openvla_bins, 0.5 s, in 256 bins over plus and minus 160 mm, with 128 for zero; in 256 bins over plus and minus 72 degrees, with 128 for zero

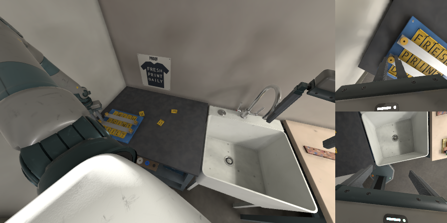R 392 55 337, 0 67 75, 78 47 -42, 128. L -498 67 821, 0 66 75, 92 -29 26, 23. Base. Head 39 48. Camera 705, 0 -67 -75

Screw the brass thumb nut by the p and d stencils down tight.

128 128 128 128 128 128 255 128 128 128 128 198 206 26 128 128 128 128 128
